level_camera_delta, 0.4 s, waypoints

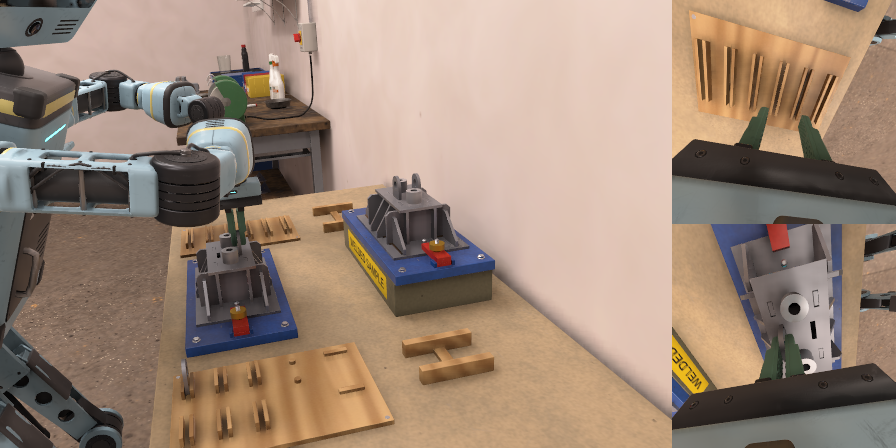R -231 412 1112, 0 100 0, -97 0 -23, 6. L -345 406 1480, 0 100 -1, -97 0 -24, 43. Base. Camera 536, -2 33 94, 100 7 0

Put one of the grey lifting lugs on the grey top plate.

R499502499500500500514 L500500500
